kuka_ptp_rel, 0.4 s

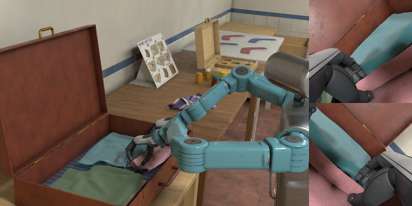R joints 118 22 -117 94 -136 57 -86, 676 -85 40, 24 1 -97, 97 2 24, 32, tips 15 23 125, 21 70 126, 4 71 125. L joints 102 28 -95 93 36 -68 80, 685 104 39, 24 1 -97, -97 -2 -24, 32, tips 15 -23 124, 21 -70 126, 4 -70 126. Torso joints 160. Base. Camera 64 1562 830, 34 -88 -33, -92 -38 6

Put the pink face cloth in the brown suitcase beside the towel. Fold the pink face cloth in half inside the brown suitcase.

R: PTP_REL {A1 -0.06, A2 -0.78, A3 0.23, A4 -2.89, A5 3.84, A6 -1.39, A7 -3.33}
R: GRIP(15.3)
R: SET_thumb({thumb_x 0.2, thumb_y 5.2, thumb_z 0.0})
R: SET_index({index_x 0.0, index_y -7.7, index_z 0.1})
R: SET_middle({middle_x 0.0, middle_y -5.5, middle_z 0.0})
L: PTP_REL {A1 0.14, A2 -0.80, A3 0.57, A4 -2.77, A5 2.94, A6 0.91, A7 -2.44}
L: GRIP(17.0)
L: SET_thumb({thumb_x 0.1, thumb_y -2.8, thumb_z 0.0})
L: SET_index({index_x 0.0, index_y 6.6, index_z 0.1})
L: SET_middle({middle_x 0.0, middle_y 6.6, middle_z 0.1})
